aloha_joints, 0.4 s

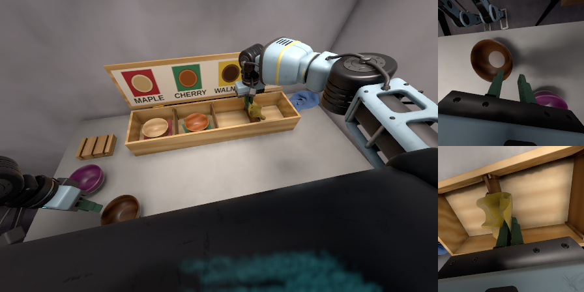R joints 108 21 -105 50 -85 81 -151, 642 -252 103, -1 -10 -100, 0 100 -10, 4. L joints 82 83 -79 132 86 -76 30, 314 333 97, -6 -17 -98, 30 94 -18, 31. Torso joints 464. Base. Head -12 55. Camera 146 -14 551, 56 -11 -82, -20 -98 0
[1.436, 1.451, -1.373, 2.302, 1.507, -1.321, 0.525, 0.28, 1.890, 0.369, -1.839, 0.869, -1.487, 1.409, -2.639, 0.04, 0.464, 0.000, 0.000, 0.000, -0.201, 0.967]

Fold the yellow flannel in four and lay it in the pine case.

[1.436, 1.451, -1.373, 2.303, 1.507, -1.321, 0.525, 0.28, 1.835, 0.198, -1.882, 0.745, -1.539, 1.414, -2.571, 0.05, 0.464, 0.000, 0.000, 0.000, -0.201, 0.967]
